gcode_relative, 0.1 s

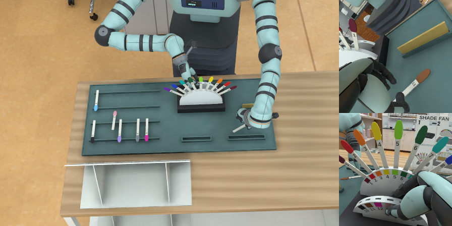R 437 27 88, 6 67 -74, 100 -3 6, 7, tips 9 29 105, 17 48 107, 4 50 108. L 570 227 29, 0 0 -100, 76 66 0, 11, tips 15 -23 90, 15 -56 91, 5 -37 62. Base. Camera 1625 192 1605, -56 -14 -82, -17 98 -6

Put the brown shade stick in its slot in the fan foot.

T1 G91 G1 X0.0 Y0.0 Z0.0 A0.0 B0.0 C0.0 S0.0
T2 G91 G1 X0.0 Y0.0 Z0.0 A0.0 B0.0 C0.0 S10.8
